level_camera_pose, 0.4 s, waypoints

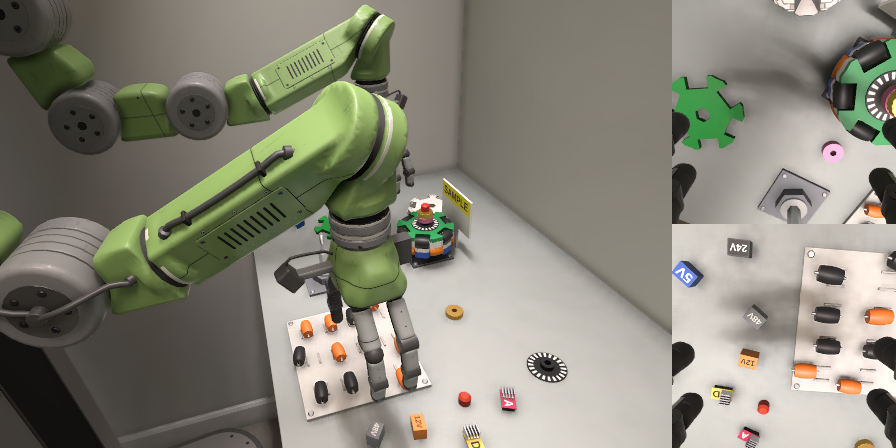R 0 381 363, 0 100 0, -34 0 94, 110, tips 18 -63 147, 18 63 147, -18 63 147, -18 -63 147. L 43 360 784, 0 100 0, 66 0 -75, 120, tips 18 69 148, 18 -67 148, -18 -67 148, -18 67 148. Base. Camera 513, -5 51 86, 99 10 0
R500595341500600500466500594110t500500500i500500500m500500500r500500500 L511590446500600500566500425120t500500500i500500500m500500500r500500500 B500500500

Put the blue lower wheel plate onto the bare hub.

R500609354500600500466500594085t500510500i500483500m500483500r500517500 L504593450500600500596500472094t500492501i500510501m500510501r500491500
